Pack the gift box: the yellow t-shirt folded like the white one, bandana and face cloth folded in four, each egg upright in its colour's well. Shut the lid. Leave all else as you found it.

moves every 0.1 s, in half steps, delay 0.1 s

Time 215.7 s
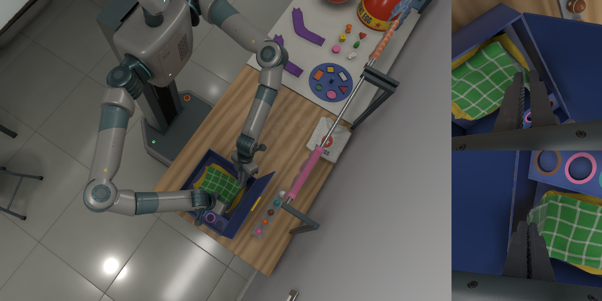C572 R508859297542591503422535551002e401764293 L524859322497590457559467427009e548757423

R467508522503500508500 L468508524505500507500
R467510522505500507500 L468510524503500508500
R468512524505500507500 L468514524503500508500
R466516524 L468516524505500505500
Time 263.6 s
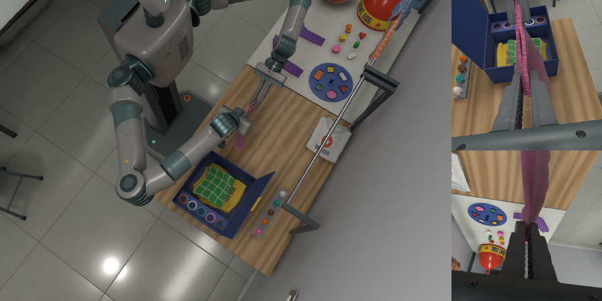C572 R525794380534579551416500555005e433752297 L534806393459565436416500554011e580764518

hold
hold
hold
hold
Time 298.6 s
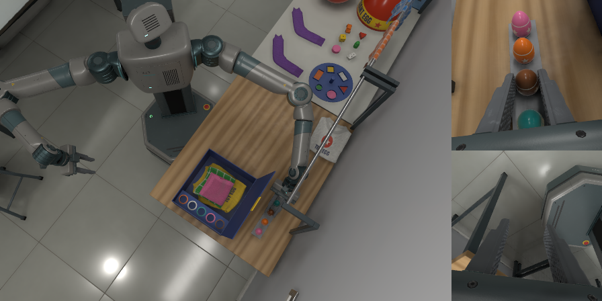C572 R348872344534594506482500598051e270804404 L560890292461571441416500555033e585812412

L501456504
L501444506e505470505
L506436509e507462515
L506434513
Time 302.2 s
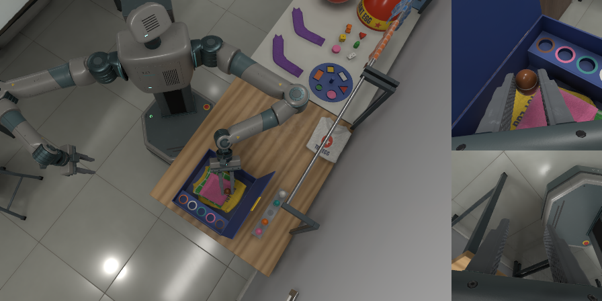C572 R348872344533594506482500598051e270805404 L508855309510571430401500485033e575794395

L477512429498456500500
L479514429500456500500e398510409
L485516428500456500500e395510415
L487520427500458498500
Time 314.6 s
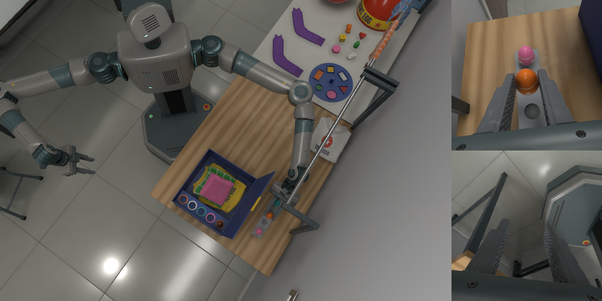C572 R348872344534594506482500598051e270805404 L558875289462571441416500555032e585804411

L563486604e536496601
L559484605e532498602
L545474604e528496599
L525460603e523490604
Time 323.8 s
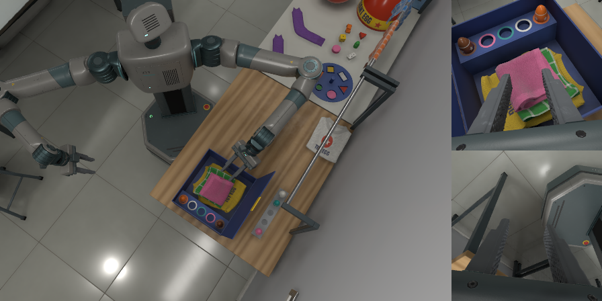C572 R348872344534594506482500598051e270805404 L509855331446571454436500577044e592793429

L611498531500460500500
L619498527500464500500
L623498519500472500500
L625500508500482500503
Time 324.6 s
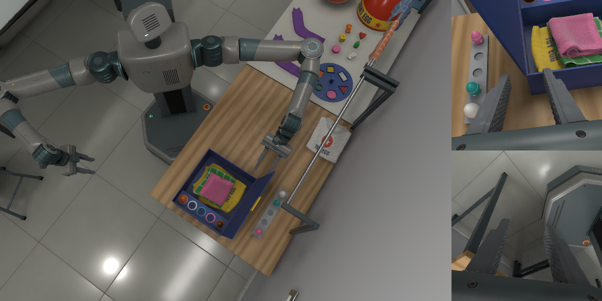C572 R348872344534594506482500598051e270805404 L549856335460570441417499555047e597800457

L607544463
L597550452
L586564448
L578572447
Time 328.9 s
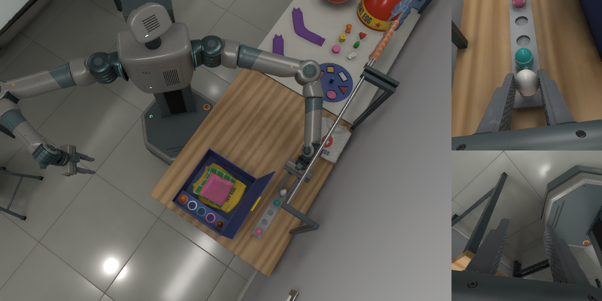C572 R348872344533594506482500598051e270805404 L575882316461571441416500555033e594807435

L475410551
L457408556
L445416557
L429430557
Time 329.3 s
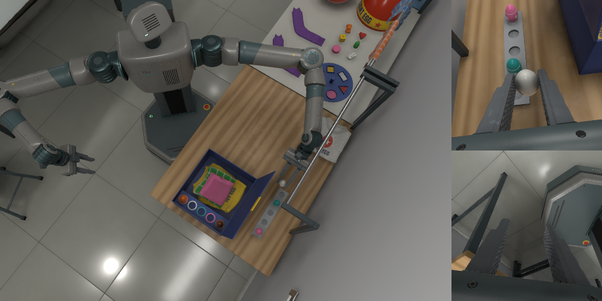C572 R348872344533594506482500598051e270804404 L571867325462571441416500554033e596801446

L416444556
L406460553
L397470547
L391480538
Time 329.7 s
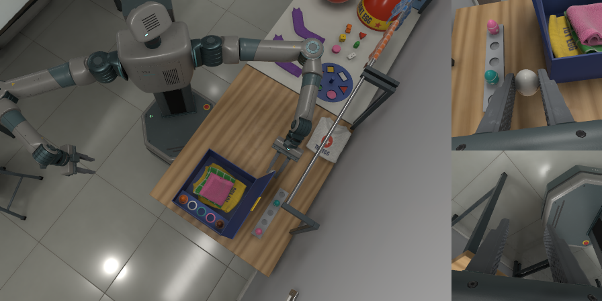C572 R348872344534594506482500598051e270804404 L557858334462571440416500554033e597800457

L388482530
L387486524e499486482
L383488519e498480466
L384494509500502502500e497476448
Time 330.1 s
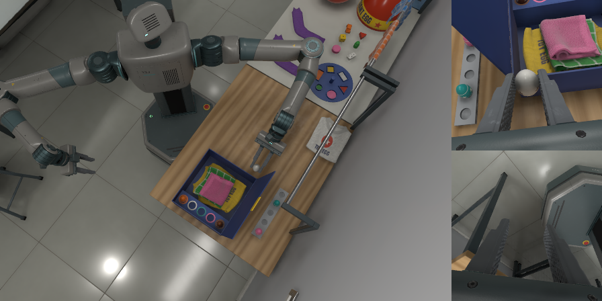C572 R348872344533594506482500598051e270804404 L538856339462571440416501554033e597800457

L384498498e493474428
L386500486e488470409
L386502476
L388502465
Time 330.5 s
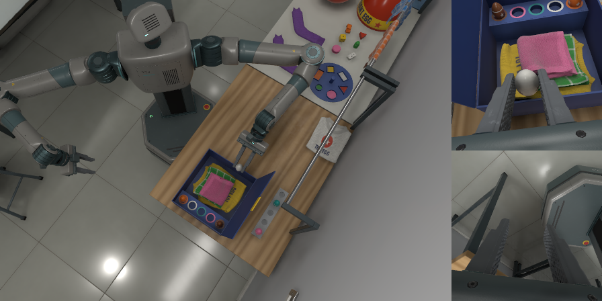C572 R348872344533594506482500598051e270805404 L518855338461571441416500555033e596795447

L391502459
L396504452
L399504447e453486374
L404504440
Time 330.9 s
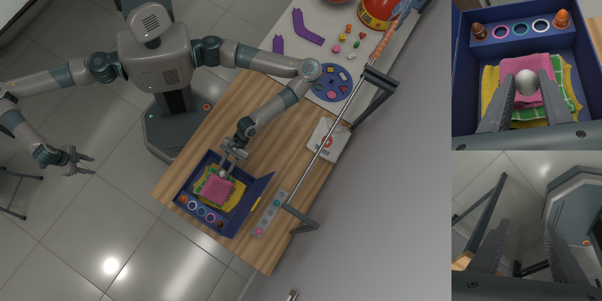C572 R348872344533594506482500598051e270805404 L500856330461571441416500555033e591792426

L407506435
L412508428
L417512423
L423516420e429508397
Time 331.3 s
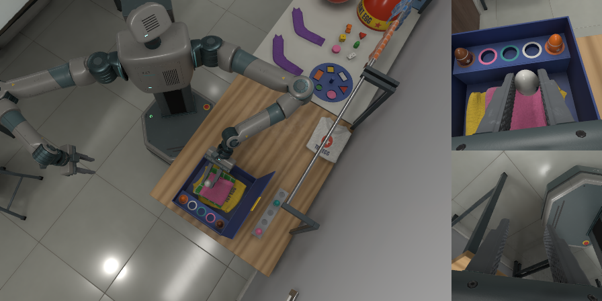C572 R348872344533594506482500598051e270805404 L484858319461571441416500555033e581790405

L427524420e428510405
L436528426
L448534436
L463538452
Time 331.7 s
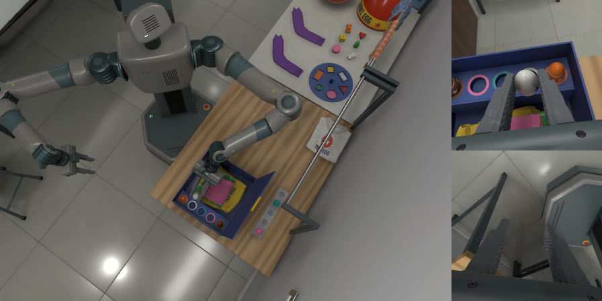C572 R348872344534594506482500598051e270805404 L472862306461571441416500555033e569792389

L476542466
L488538478
L494530487
L497518494
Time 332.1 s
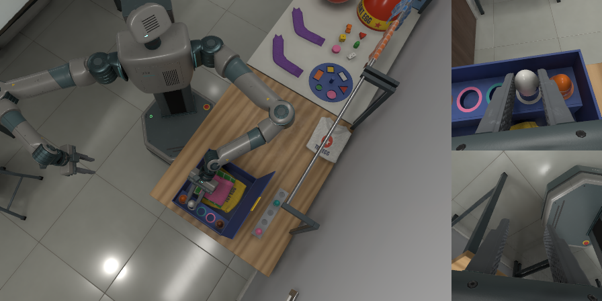C572 R348872344534594506482500598051e270805404 L466870298461571441416500555033e563797382

hold
hold
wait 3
L505498503
hold
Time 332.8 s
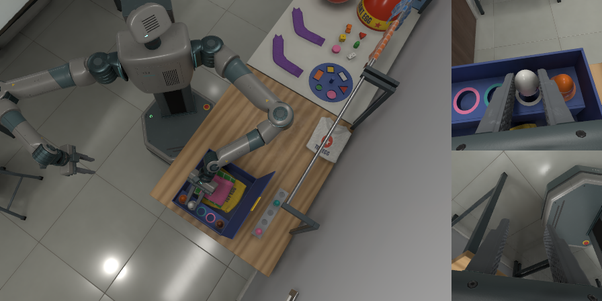C572 R348872344534594506482500598051e270805405 L466871298461571441416500555033e562800381

L505498503
hold
hold
L501506504
L501516504
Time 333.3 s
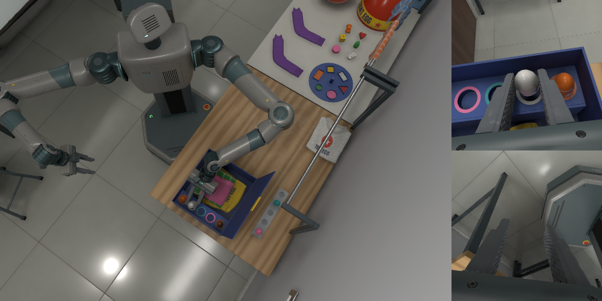C572 R348872344534594506482500598051e270805404 L466871298461571441416500555033e562800381

L501522504
L500520502
L500516502
L500512502
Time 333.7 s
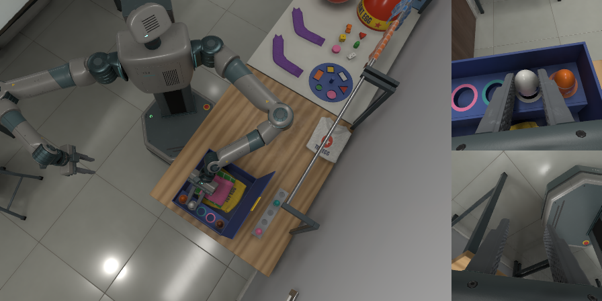C572 R348872344534594506482500598051e270805404 L466875298461571441416500555033e562802381

hold
L503504504
hold
hold
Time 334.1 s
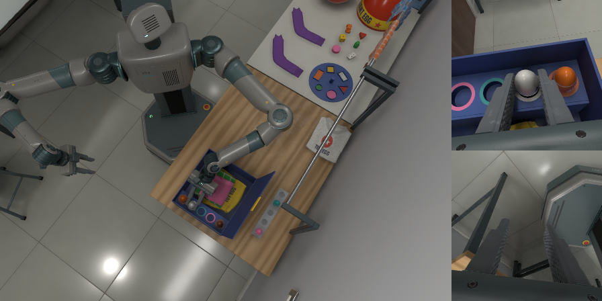C572 R348872344534594506482500598051e270805404 L466876298461571441416500555033e562804381

hold
L500498502500500500505
hold
hold
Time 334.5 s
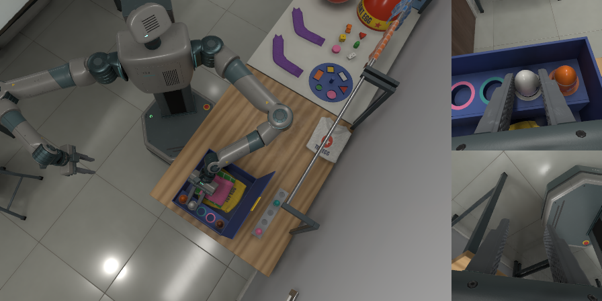C572 R348872344534594506482500598051e270805404 L466877298461571441416500555038e562804381

hold
hold
hold
hold
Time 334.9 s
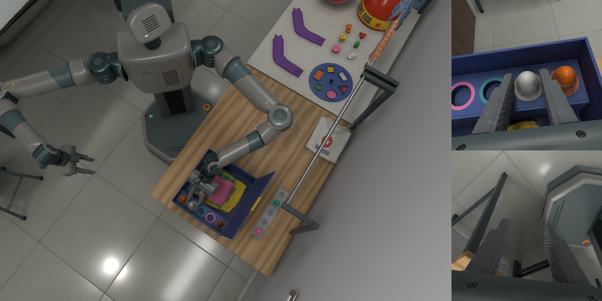C572 R348872344534594506482500598051e270805404 L466877298461571441416500555038e562804381

L500492502
L501482504
L503468504e502472502
Re501494496 L505458507e501464506
L508446511
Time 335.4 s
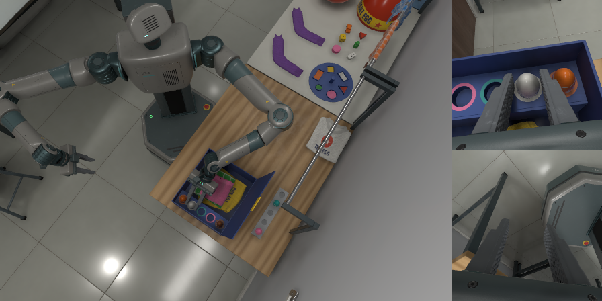C572 R348872344534594506482500598051e270805404 L466875298461571441416500555038e562802381

L509446517
L506456513
hold
hold
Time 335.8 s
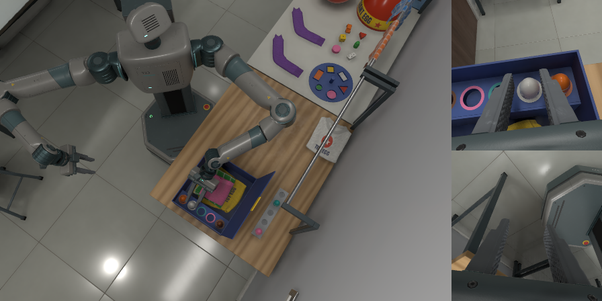C572 R348872344534594506482500598051e270805404 L467866300461571441416500555038e564795383

hold
hold
hold
L513490518
L530482533500500500503
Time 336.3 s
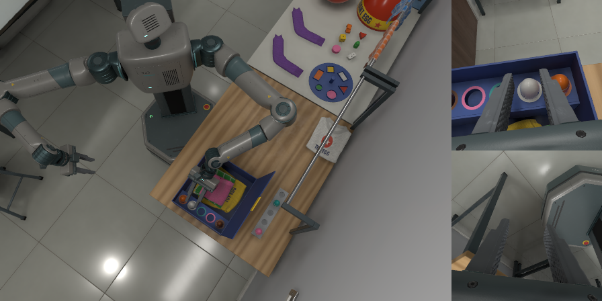C572 R348872344534594506482500598051e270805404 L468865300461571441416500555038e564795383

L555472555
L572466570e565474578
L585464578e572472595
L591466579e571478603
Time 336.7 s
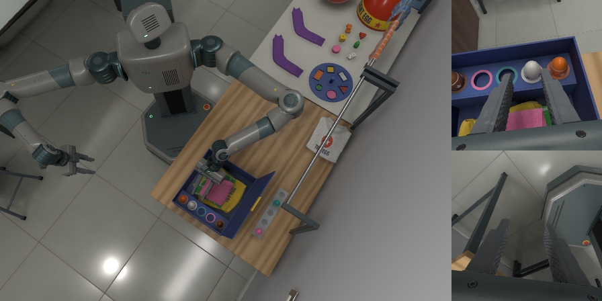C572 R348872344534594506482500598051e270805404 L477861309461571441416500555041e571793391

L597474576e571486613
L601480573500500500503e566490618
L606486568
L609488564
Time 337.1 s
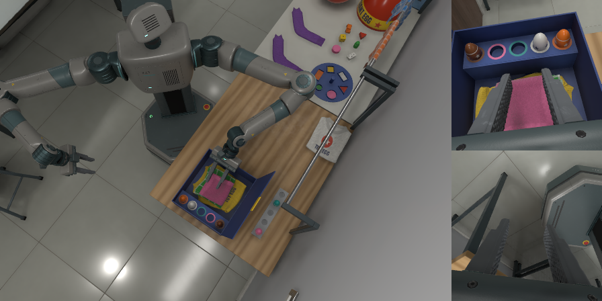C572 R348872344534594506482500598051e270805404 L493857322461570441416500555044e584790410

L612492557
L613494553
L616496546
L619494538500500500503e524522610
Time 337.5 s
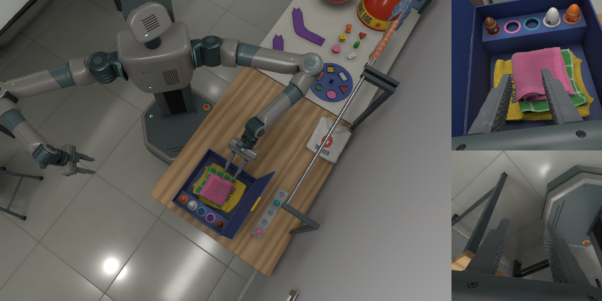C572 R348872344534594506482500598051e270805404 L513855332461570441416500555044e593792433

L621496529e518524598
L624496521e511522583
L624500510
L624506500
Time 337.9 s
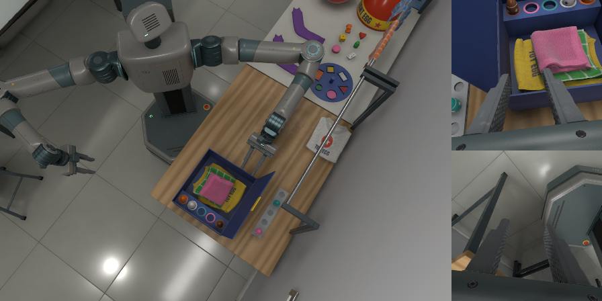C572 R348872344534594506482500598051e270804404 L534855336461570441416500555047e596796451

L622516490
L619526483
L613534472
L607542461
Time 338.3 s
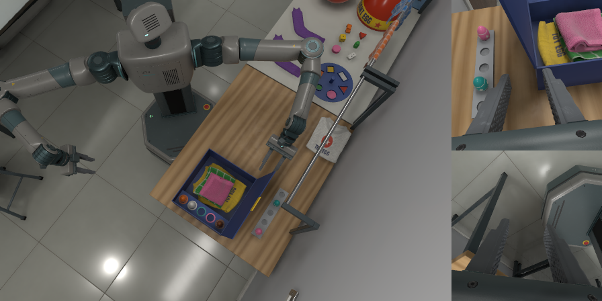C572 R348872344534594506482500598051e270805404 L554858334460570441417499555047e597799457

L594552447
L580562437e493500426
L562574428
L548580426
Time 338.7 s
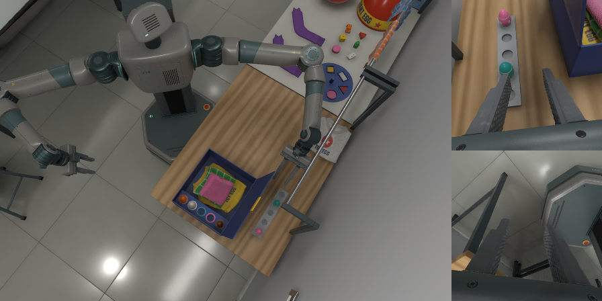C572 R348872344533594506482500598051e270805404 L570867325460570441417499555047e597801450

L522582431
L497578440
L480568447
L473556452
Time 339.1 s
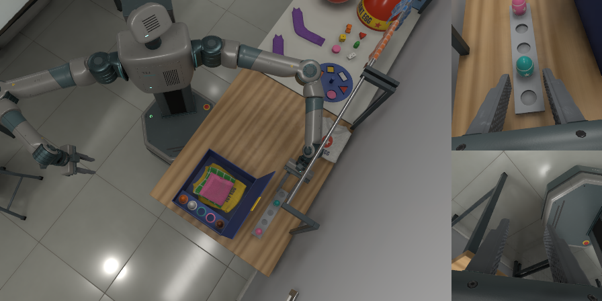C572 R349872344533594506482500598051e270805404 L574881313460570441417499555047e594804434

L474544458
L475534464e483512450
L481526473
L484518480
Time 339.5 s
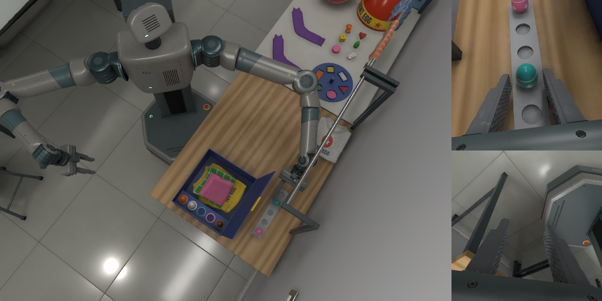C572 R348872344533594506482500598051e270805404 L570889306461570441417499555047e591809425

L492510489
hold
hold
hold
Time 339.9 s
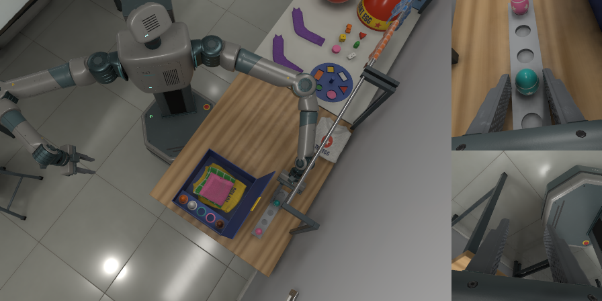C572 R348872344533594506482500598051e270805404 L568891303461570441416500555047e590809421

hold
hold
L498498502
hold
hold
L498496502500500500497
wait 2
L500498502500500500497
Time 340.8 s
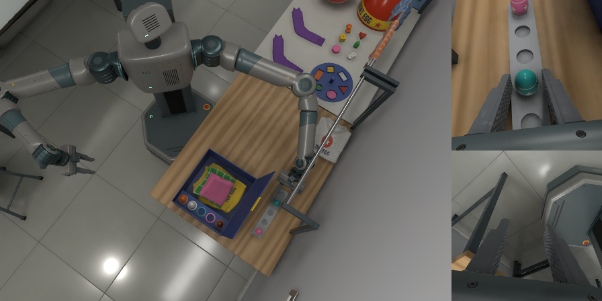C572 R348872344533594506482500598051e270805404 L568891303461570441416500555044e590809421

hold
L500498502500500500497
hold
L498498502500500498497
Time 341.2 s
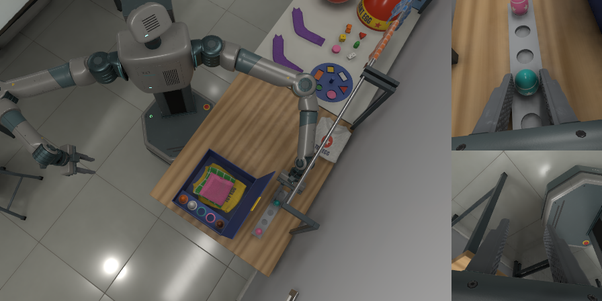C572 R348872344533594506482500598051e270805404 L568891303461570441416500555038e590809421

hold
L498498500500500500497
L500498502
hold
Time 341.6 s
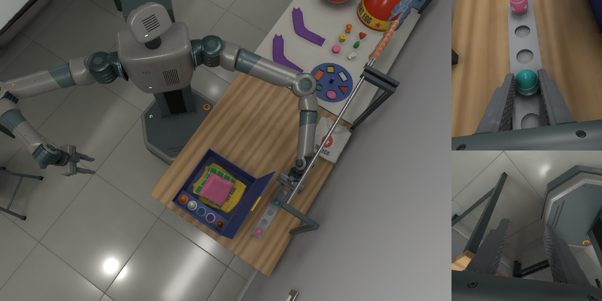C572 R348872344533594506482500598051e270805404 L568891303461571441416500555033e590809421

hold
hold
L500488502
L500478502
L500460502
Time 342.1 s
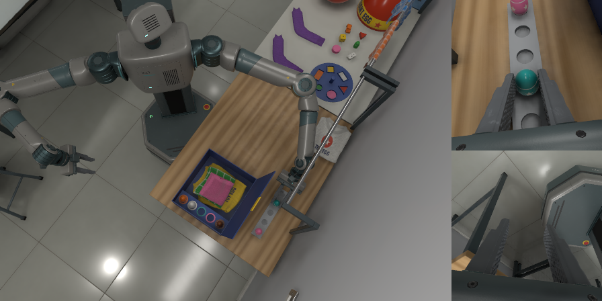C572 R348872344533594506482500598051e270805404 L568891303461571441416500555033e590809421

L501448506
L507434515
L514428532e511464539
L522426553e518466558
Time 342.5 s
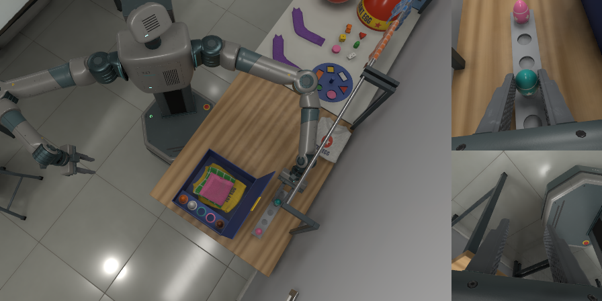C572 R348872344533594506482500598051e270805404 L568883304461571441416500555033e591805424

L526426575e521468582
L516430589e521474596
L500434593
L471436588
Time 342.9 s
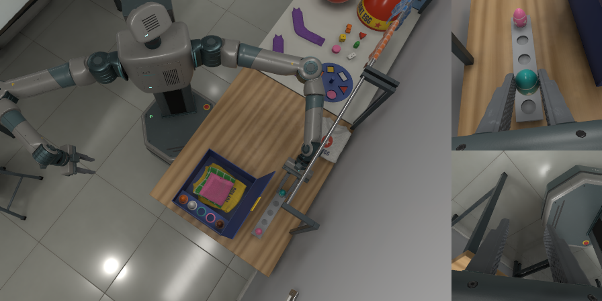C572 R348872344533594506482500598051e270805404 L572871315461571441416500554033e595800437

L448440583
L424450573
L410460565
L398470555
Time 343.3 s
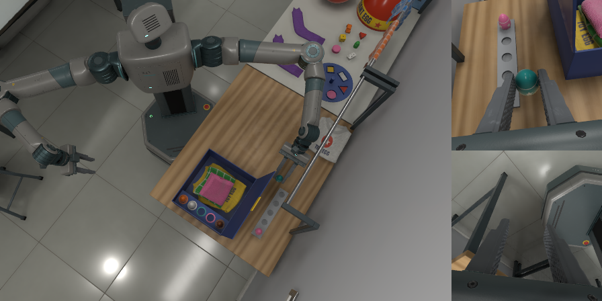C572 R348872344534594506482500598051e270805404 L565861329462571441416500554033e597799453

L393476548
L387480539e499490504
L386484531
L383486519
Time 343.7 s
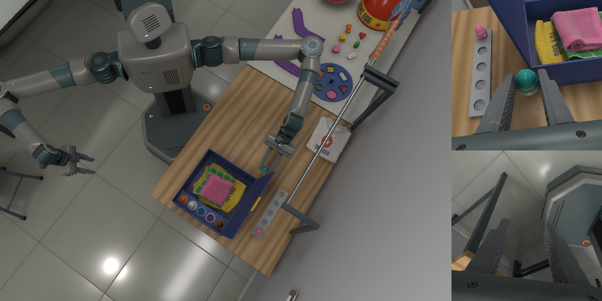C572 R348872344533594506482500598051e270805404 L548857338462571441416500554033e597799459

L383492507
L386496486
L390498465
L397500445
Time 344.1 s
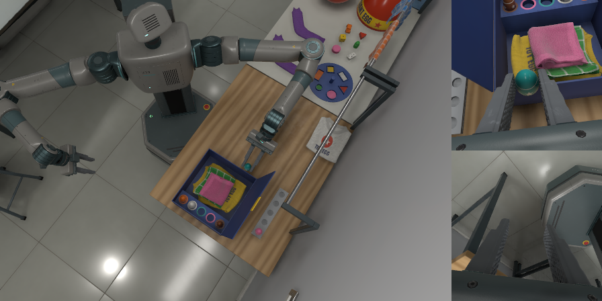C572 R348872344533594506482500598051e270805404 L528855339462571441416500554033e596795452

L403502434e471462371
L410504427e462466369
L413504422e457472372
L415506420e451482375
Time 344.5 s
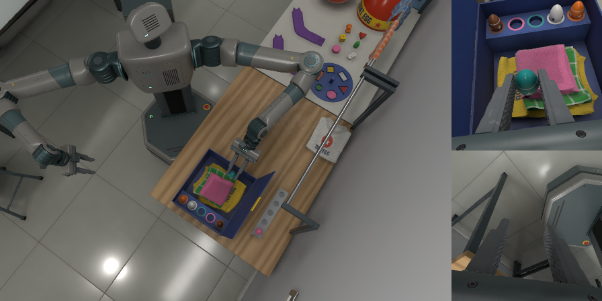C572 R348872344533594506482500598051e270805404 L511856328462571441416500555033e592789431

L418506417
L420508417
L422510416
L424518418
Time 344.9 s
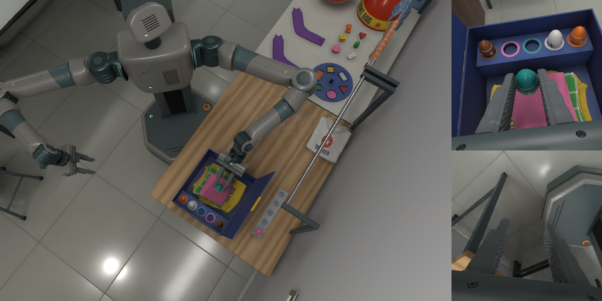C572 R348872344533594506482500598051e270805404 L498857316461571441416500555033e583786410

L426522418e434512402
L434530425e435516412
L444534435e440520423
L461538452
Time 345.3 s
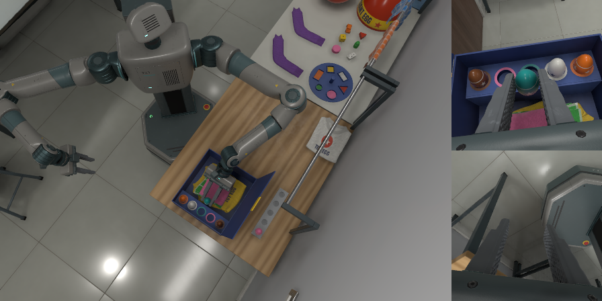C572 R348872344533594506482500598051e270805404 L483861299461571441416500555033e572788392

L474542466
L486538480
L494532489
L497518496
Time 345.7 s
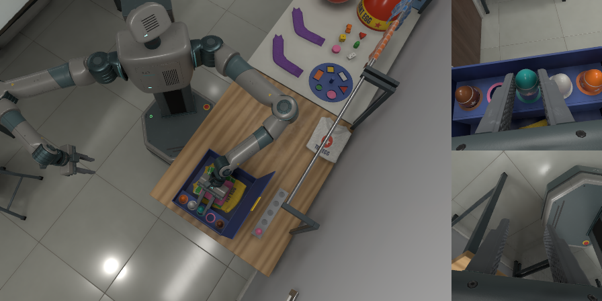C572 R348872344534594506482500598051e270804404 L477869292461571441416500555033e565793384

hold
hold
hold
hold
hold
